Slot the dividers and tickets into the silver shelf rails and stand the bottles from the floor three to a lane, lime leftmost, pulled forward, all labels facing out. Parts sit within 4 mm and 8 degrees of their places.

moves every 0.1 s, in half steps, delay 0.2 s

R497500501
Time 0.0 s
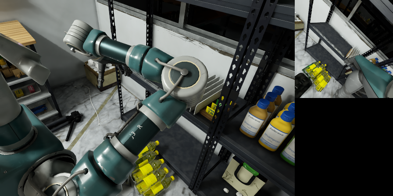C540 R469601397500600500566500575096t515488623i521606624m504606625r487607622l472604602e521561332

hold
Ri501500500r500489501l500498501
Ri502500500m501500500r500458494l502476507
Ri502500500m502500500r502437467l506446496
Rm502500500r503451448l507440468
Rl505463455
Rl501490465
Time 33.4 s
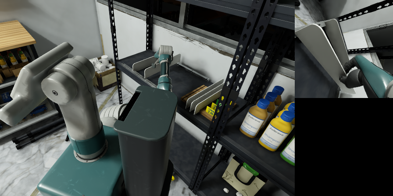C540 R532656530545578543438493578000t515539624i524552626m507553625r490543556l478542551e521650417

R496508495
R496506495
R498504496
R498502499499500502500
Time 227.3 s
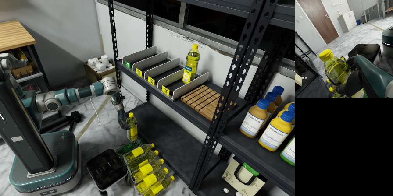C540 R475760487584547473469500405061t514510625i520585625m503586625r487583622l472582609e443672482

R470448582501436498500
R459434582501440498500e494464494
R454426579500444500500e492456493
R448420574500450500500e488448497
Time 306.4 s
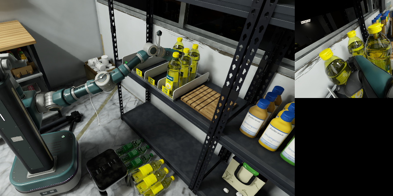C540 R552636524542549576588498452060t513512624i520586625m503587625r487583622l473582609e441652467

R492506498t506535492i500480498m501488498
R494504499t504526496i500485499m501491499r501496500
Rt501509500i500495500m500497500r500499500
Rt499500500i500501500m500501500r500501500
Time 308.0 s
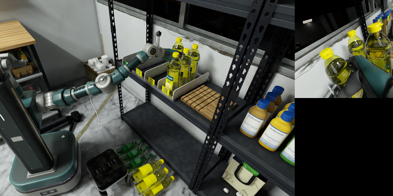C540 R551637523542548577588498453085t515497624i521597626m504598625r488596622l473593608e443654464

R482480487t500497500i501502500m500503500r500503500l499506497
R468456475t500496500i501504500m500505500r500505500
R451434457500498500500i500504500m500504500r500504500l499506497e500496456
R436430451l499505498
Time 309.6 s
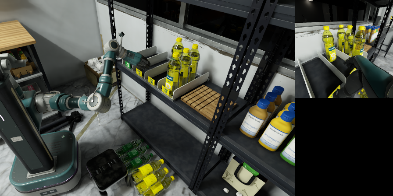C540 R489648506532582548591489460091t515494624i521600626m504600625r488601622l472600605e439660426

R424592504470484512500e499512490
R430594505470482512500e501514494
R439598506471482513500e494496487
R446604505473484514500e490486485
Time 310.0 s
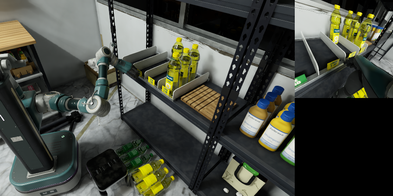C540 R472669506520593531596489473091t515494624i521600626m504600625r488601622l472600605e439663423

R454608503475490511500e497494494
R461610500477494507500e504504509
R469612498478502506500e509504517
R475614495480508502500e511502525
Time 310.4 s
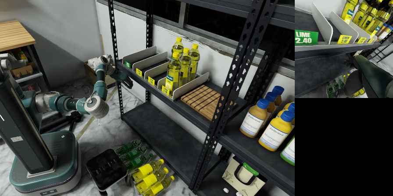C540 R462693506510598515598493482091t515494624i521600626m504600625r488601622l472600605e438662422

R481616493481512501500
R486616492483516497500e511478553
R490618489482520494500
R494618487482522494500
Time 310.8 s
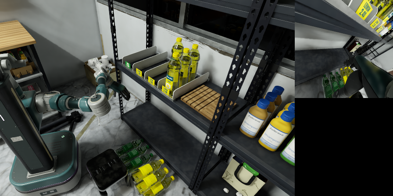C540 R458718504510600500596491475091t515494624i521600626m504600625r488601622l472600605e440660430

R497616489483524493500
R498616487484526491500e522534589
R502616485485528489500e517548593
R505616484485530489500e512556595
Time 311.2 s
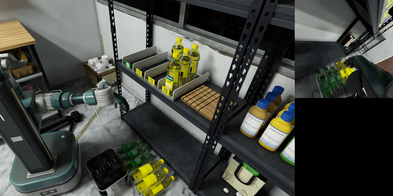C540 R457744501513598485590482460091t515494624i521600626m504600625r488601622l472600605e445663447

R505616484485530489500
R505616484486530487500
R506616482486530487500
R506616482487528490500
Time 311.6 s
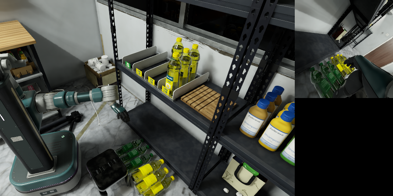C540 R458770497516594471577470443091t515494624i521600626m504600625r488601622l472600605e447676468

R507614481487526490500
R508612479489524491500
R509606477491520492500
R510596476492518493500
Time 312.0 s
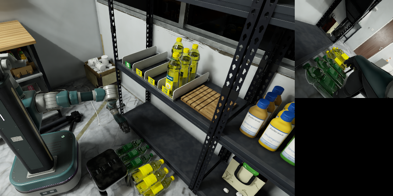C540 R460795492516590459561458433091t515494624i521600626m504600625r488601622l472600605e441693487

R507582476494512494500
R508566479498508496500
R506546482499504497500e474544517
R505528487
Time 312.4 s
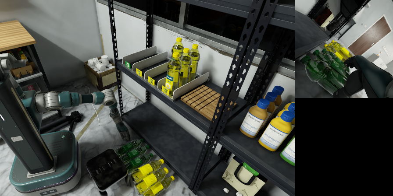C540 R462814487515587453553453429091t515494624i521600626m504600625r488601622l472600605e433709495

R501516494500502500500
R500508496
hold
hold
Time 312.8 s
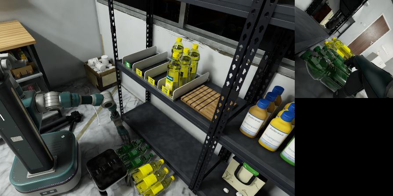C540 R462819485515587452551452429091t515494624i521600626m504600625r488601622l472600605e431713497

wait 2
R503498499
hold
R503498499
hold
R500498500
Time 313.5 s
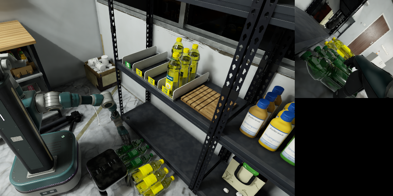C540 R463819485515587452551452429091t515494624i521600626m504600625r488601622l472600605e431714497

hold
R500508496
R503524488501500498500
R505538480t500504500i500495500m500496500r500496500l500497501
R507544476t500509502i500496501m500498500
R506540478503500499500t500502500i500500499r500499500l500499500
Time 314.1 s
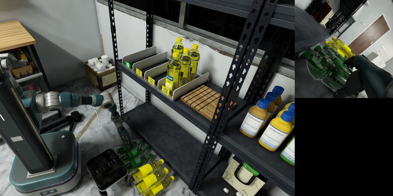C540 R463822483515587452551452429091t515494624i521600626m504600625r488600622l472600605e429718497

R505532484t500503500i500499500m500499500r500499500l501500500
R503518490t500512501i500494501m500496500r500496500l500497502
R500506496t500502500i500497500m500495500r500495500l500485504
R501500498t500504499i500493499m500491500r500491500l500487503
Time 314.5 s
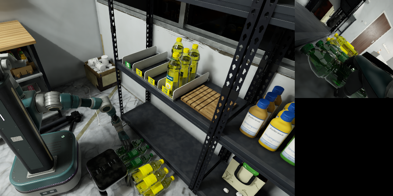C540 R465830479515587453551452428082t515500625i521596626m504597625r488597622l472597606e425725495

Rt500505499i500492499m500488500r500499500l500493501
Rt500508499i500490500m500501500r500502500l500501500
Rt500508500i500497500m500499499r500499500l500503500
Rt501523498i500490500m500494499r500497500
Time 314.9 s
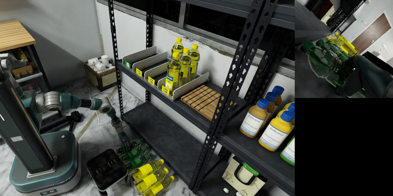C540 R465831478516587453551452428070t515505625i521589625m504590626r488592622l472585609e425725495

Rt502536495i500481500m500488499r500495500l501500500
Rt502537494i500480499r500495500l500498501
Rt503539492i500477498m500485499r500494500l500497501
R503488499
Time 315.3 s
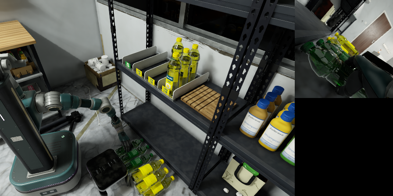C540 R465831479515587453551452428066t515509625i521589626m504590625r488591622l473588609e425725496

R505470503r500494500l500499500
R514442508t501539491i499479498m501488498
R521416512
R520394509504502493500
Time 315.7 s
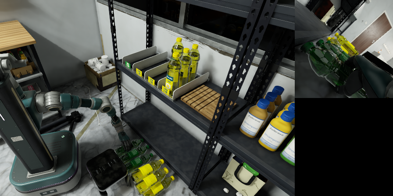C540 R465828480515587453551453428064t517508625i521586626m504587626r487588622l472585610e429719495

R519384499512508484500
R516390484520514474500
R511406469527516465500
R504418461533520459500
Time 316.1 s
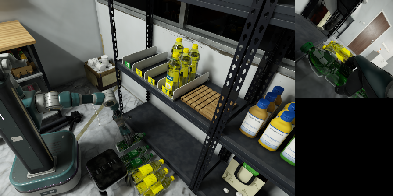C540 R469809481519588457547453425064t517508625i521586626m504587625r487588622l472585610e438703491

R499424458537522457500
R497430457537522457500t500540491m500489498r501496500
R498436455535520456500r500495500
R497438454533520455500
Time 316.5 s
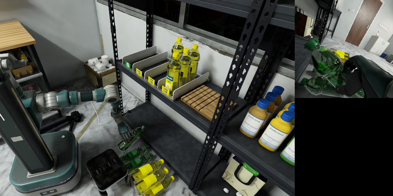C540 R471790473543587476519465408064t515508625i520586625m504587626r487585622l472585610e445682476

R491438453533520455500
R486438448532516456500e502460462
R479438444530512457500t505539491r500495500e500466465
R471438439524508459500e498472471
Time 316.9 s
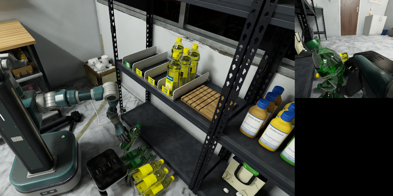C540 R471778465565575487500484401064t512508625i520586625m504588625r487585622l472585610e446673470

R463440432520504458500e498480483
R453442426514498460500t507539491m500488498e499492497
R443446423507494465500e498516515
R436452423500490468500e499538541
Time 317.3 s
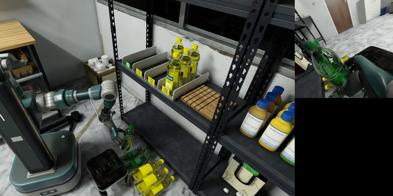C540 R465764450587549496493506400064t512509624i520587625m504588625r487585622l472585610e446666463

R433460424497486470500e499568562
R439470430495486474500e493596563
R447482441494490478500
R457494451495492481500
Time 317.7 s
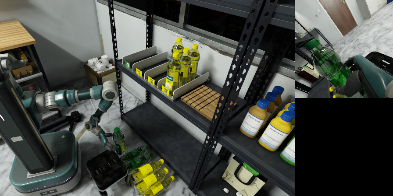C540 R453755436595531504502507400064t513509624i520587625m504588625r487585622l472585610e446674471

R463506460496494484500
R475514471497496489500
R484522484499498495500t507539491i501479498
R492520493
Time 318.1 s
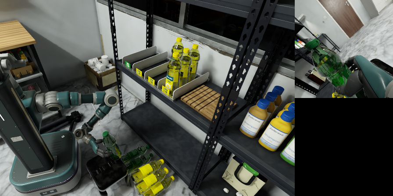C540 R442754424598517511511501401064t513509624i520587625m504588625r487585622l472585610e442701482

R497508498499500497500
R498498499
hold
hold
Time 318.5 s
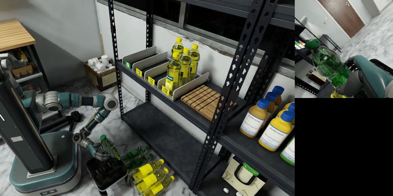C540 R441758423598515512512500401064t514509624i520587625m504588625r487585621l472585610e440706482

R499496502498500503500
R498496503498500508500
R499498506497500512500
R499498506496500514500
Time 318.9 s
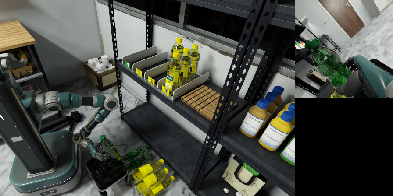C540 R441758423598517512512500401064t514509624i520587625m504588625r487585621l472585610e440706482

R499498506496500514500
R497498505497500512500
R497502505498500508500
R498504503497500505500t507539491m500488498
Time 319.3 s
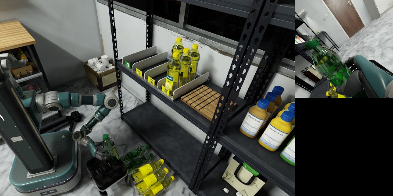C540 R441759424595528511512499401064t514509624i520587625m504588625r487584621l472585610e442700481

R499504502
R500506500500500500500t505530495i501484499m500491499r500496500
R498504499t501510500i500495500m500497500r500499500
Rt499500500i500501500m500501500r500501500
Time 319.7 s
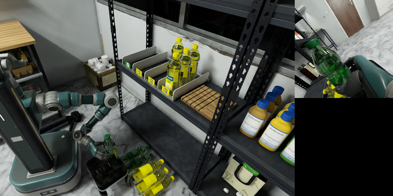C540 R441761425594532511512498401064t515509625i520587625m503588625r487584621l472585610e442700481

Rt500499500i500501500m500501500r500502500l500502500
Rt502500500i500502500m501502500r500502500l501500500
Rt502500500i500502500m501503500r500503500l500503500
Rt502496500i500505500m500505500r500505500l500505498
